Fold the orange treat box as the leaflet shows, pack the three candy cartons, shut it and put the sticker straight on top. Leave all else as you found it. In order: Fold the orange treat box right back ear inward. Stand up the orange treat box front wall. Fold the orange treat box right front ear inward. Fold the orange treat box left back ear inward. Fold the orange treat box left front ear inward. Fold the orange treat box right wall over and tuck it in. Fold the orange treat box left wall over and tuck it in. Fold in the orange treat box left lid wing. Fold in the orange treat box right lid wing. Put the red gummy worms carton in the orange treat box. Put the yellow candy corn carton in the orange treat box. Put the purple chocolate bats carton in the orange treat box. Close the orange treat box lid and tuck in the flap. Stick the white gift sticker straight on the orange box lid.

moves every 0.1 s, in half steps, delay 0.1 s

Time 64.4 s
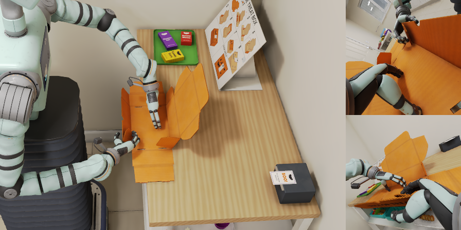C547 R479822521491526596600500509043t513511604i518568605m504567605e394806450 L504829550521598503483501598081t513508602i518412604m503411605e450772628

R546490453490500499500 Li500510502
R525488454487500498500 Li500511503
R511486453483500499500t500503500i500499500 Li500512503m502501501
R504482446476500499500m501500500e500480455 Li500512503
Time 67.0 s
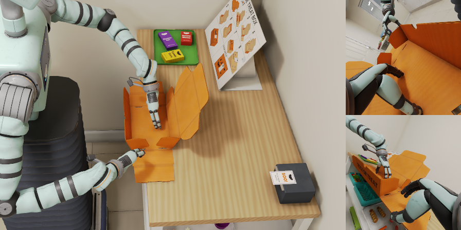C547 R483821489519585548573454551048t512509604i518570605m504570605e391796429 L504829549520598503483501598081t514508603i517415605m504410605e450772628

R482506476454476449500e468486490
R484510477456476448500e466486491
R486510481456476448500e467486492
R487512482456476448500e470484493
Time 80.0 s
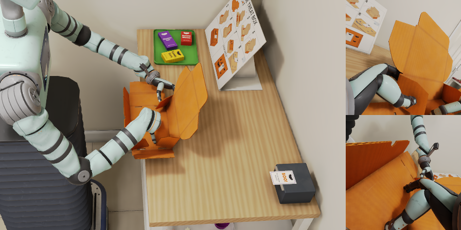C547 R504829531522598501500499600081t513492603i518589604m503590605e443799462 L518821562509526404400500491045t513490605i518433605m504432605e425795625

L530514479t501499500
L525512487
L513506494
L496502500t500498499
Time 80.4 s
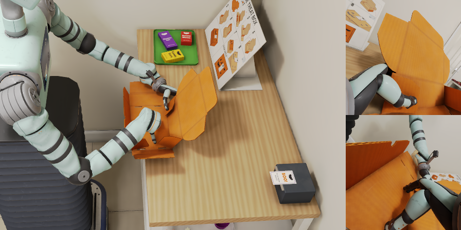C547 R504829531522598501500499600081t513492603i518588604m503590605e443799462 L523824558509526404400500491045t513490605i518433605m504432605e429796620

L462500507t499498499
L438498517
Ri500501500m502500502 L441492534504500500500t499499500
L457488548507500500500
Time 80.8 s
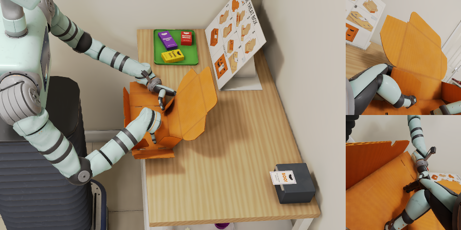C547 R504829531521598501500499600081t513492603i518588604m503590605e443799462 L516824559510526404401500490044t513489604i518433605m504432605e423797624

Ri500502499 L477488547513502502500t500500501
L492486545518502503500e509448563
L499482555525502503500e522424573
Rm503500501 L490478567527500502500i500503500e516410579
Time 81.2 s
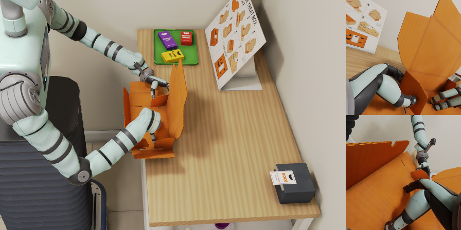C547 R504829531522598501500499600081t513492603i517588604m503590606e443799461 L510821571509538408400500490044t513489605i518431606m504432605e420784642

Ri501502499 L459480570523500502500i500501500e483418574
L430486565515500502500e447438563
L415494548510502501500e431456548
Rm502500500 L407502532506502501500
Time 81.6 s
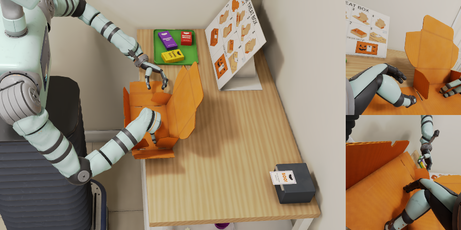C547 R504829531522598501500499600081t513492603i518588605m504590606e443799461 L498819586509552415401500490043t513489605i518433605m504432605e411769656

L402510513
Ri500503498 L411512501
L450506496
Ri501503498
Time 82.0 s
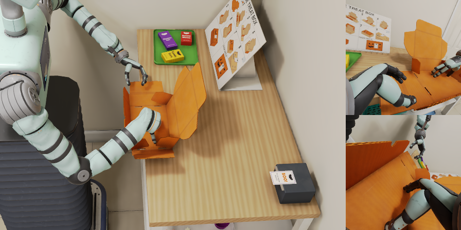C547 R503829531522598500500500600081t513492602i517588604m503590605e443799462 L479821589508554416401500490043t513489605i518433605m504432605e396767659

Ri501503498m503499501 L503500498500500500500
Ri501503498
Ri501504498
hold
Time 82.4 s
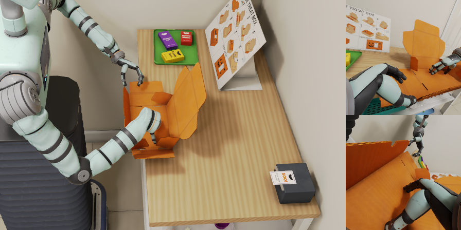C547 R504829531522598500500500600081t513492602i518589604m503590605e443799462 L478821589508554416400500490043t513489605i518433605m504432605e396768659

Ri501505497
Ri501505497 L487500498
Ri501505497 L447508498
Ri501505497 L411514497
L399516492
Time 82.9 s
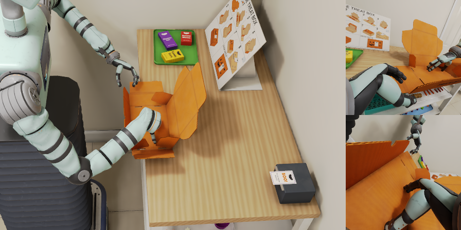C547 R504829531521598500500500600081t513492602i518590604m503590605e443799462 L467823588509554416401500490043t513489605i518433605m504432605e385769658

Ri501504497 L411518478
Rm503499502 L455516443497502499500
Ri501504498 L503508430e601482527
L544496461498500501500
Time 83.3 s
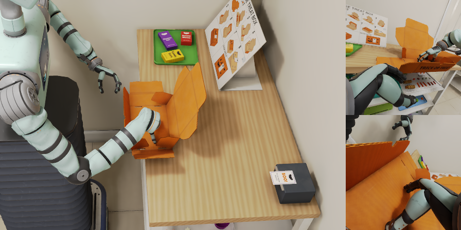C547 R503829531522598500500500600081t512492602i518591603m503590605e443799462 L455826580509553415400501491043t513489605i518433605m504432605e378770656

Rt503502501 L568486496
L574478506498500501500
Ri500503498 L573476500493500500500
Ri500502498m503499501 L566480478486500500500
